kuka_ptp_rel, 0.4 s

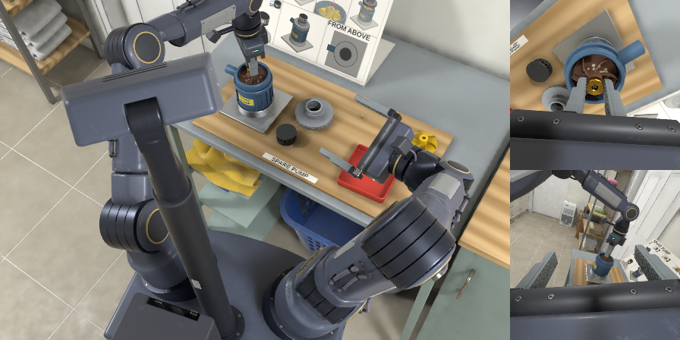R joints 19 -9 -7 132 69 79 25, 331 -140 362, 37 92 -7, 85 -31 42, 110. L joints 0 49 16 63 -33 76 -30, 600 167 167, 0 0 -100, 78 62 0, 24. Torso joints 567. Camera -342 -284 1244, 50 26 -83, 35 -93 -8

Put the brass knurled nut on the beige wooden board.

L: PTP_REL {A1 -4.56, A2 -0.62, A3 -9.18, A4 -0.15, A5 7.09, A6 -1.73, A7 42.18}
L: GRIP(0.0)
